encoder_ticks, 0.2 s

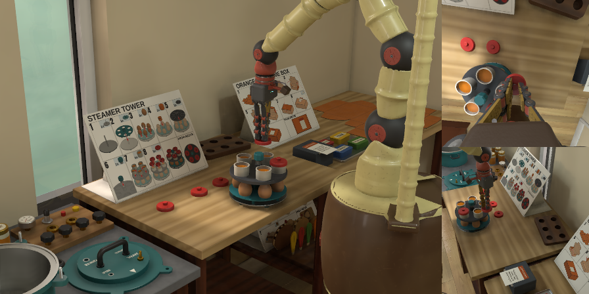R joints 29 -5 32 106 0 47 -8, 428 -216 180, 0 -1 -100, -34 -94 0, 14. Torso joints 226. Base. Camera 75 1824 928, 22 -91 -36, -97 -24 0
2373,1989,2412,3255,2045,2579,1954,14,226,0,0,2048

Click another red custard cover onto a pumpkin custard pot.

2336,1949,2419,3301,2051,2571,1986,7,226,0,0,2048
